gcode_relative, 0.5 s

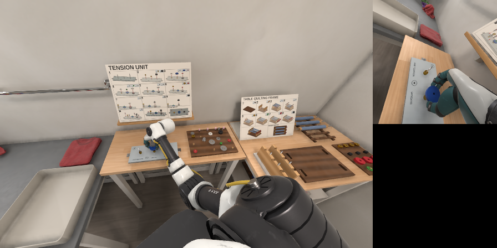R 566 -176 860, 0 1 -100, 84 54 0, 36, tips 15 20 124, 24 72 126, 6 72 125, -10 43 56, -22 42 51. Base. Head -37 41. Camera 70 -53 1483, 59 -45 -67, -60 -80 1

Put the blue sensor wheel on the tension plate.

G91 G1 X-1.0 Y-0.6 Z-2.9 A0.0 B0.0 C0.0 S22.0
